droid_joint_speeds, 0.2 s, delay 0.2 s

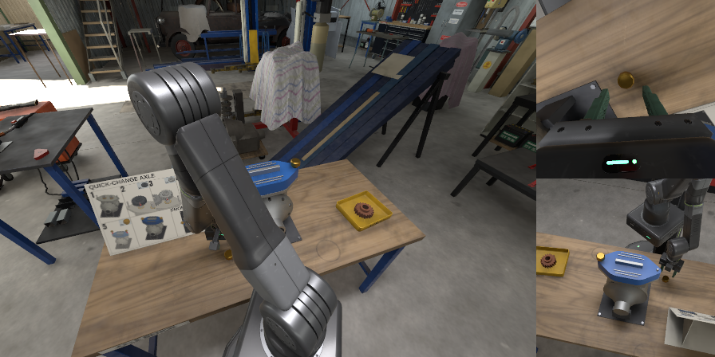R joints -65 44 116 0 21 48, 264 281 91, 0 0 -100, -29 96 0, 56. Torso joints 464. Camera -89 25 793, 72 20 -67, 27 -96 0

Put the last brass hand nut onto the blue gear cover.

[-0.03, 0.03, 0.02, -0.15, -0.05, 0.13, 0.49, -0.001]
